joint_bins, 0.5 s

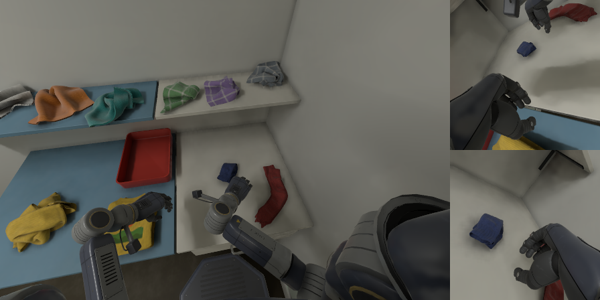R joints -34 -4 -13 98 -56 -88 85, 400 -115 834, 24 -18 -95, 75 -59 30, 27, tips 15 26 125, 21 68 125, 4 68 125, -12 68 122, -28 70 109. L joints 10 -13 10 114 41 -84 -67, 349 172 852, 6 -7 -100, -64 76 -9, 23, tips 15 -28 124, 21 -66 125, 4 -66 125, -12 -66 121, -28 -68 109. Torso joints 636. Base. Head -10 52. Camera 111 -18 1490, 60 -10 -79, -17 -98 0

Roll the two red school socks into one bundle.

137 92 134 163 147 123 127 71 128 128 128 128 128 128 128 128 128 128 128 128 128 128 128 128 128 128 128 128 128 128 63 128 128 128 128 128 128 128 128 128 128 128 128 128 128 128 128 128 128 128 128 128
